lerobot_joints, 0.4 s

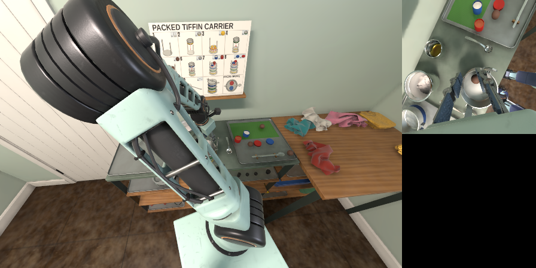R joints -58 31 -69 132 29 26 35, 422 -94 138, 17 -30 -94, -90 -43 -3, 41. Torso joints 354. Base. Head -20 48. Camera -8 108 688, 63 -23 -74, -34 -94 0
{"j1.pos": -57.7, "j2.pos": 31.3, "j3.pos": -69.1, "j4.pos": 131.7, "j5.pos": 28.9, "j6.pos": 26.5, "j7.pos": 34.6, "grip.pos": 30, "t1.pos": 353.9, "forward.pos": 0.0, "left.pos": 0.0, "turn_left.pos": 0.0, "pan.pos": -20.0, "tilt.pos": 48.0}

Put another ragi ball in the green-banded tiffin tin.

{"j1.pos": -33.2, "j2.pos": 33.5, "j3.pos": -61.0, "j4.pos": 122.4, "j5.pos": 38.1, "j6.pos": 33.6, "j7.pos": 30.0, "grip.pos": 31, "t1.pos": 354.2, "forward.pos": -0.1, "left.pos": 0.0, "turn_left.pos": 0.0, "pan.pos": -20.0, "tilt.pos": 48.0}
